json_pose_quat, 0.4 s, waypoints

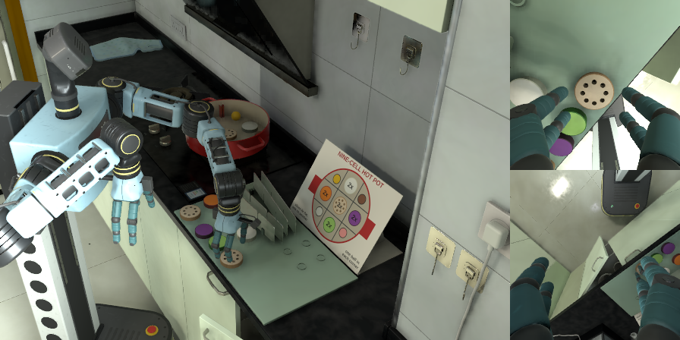R 329 -293 338, 0 0 -100, 0 100 0, 112, tips 19 -66 131, 19 66 131, -19 66 131, -19 -66 131. L 493 -51 62, 0 0 -100, -25 -97 0, 66, tips 19 41 131, 19 -41 131, -19 -41 131, -19 42 131. Base. Camera 784 -1273 1213, -14 80 -58, 98 18 0
{"right": {"position": [0.329, -0.293, 0.338], "rotation": [0.000, 0.000, -1.000, -0.002], "gripper": 0.112, "thumb": [0.019, -0.066, 0.131], "index": [0.019, 0.066, 0.131], "middle": [-0.019, 0.066, 0.131], "ring": [-0.019, -0.066, 0.131]}, "left": {"position": [0.493, -0.051, 0.062], "rotation": [0.001, 0.992, -0.125, 0.000], "gripper": 0.066, "thumb": [0.019, 0.041, 0.131], "index": [0.019, -0.041, 0.131], "middle": [-0.019, -0.041, 0.131], "ring": [-0.019, 0.042, 0.131]}, "base": [0.000, 0.000, 0.000]}

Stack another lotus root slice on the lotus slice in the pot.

{"right": {"rotation": [0.001, 0.000, -1.000, -0.002]}, "left": {"position": [0.495, -0.051, 0.024], "rotation": [-0.001, 0.992, -0.125, 0.002], "gripper": 0.067, "index": [0.019, -0.042, 0.131], "middle": [-0.019, -0.042, 0.131]}}
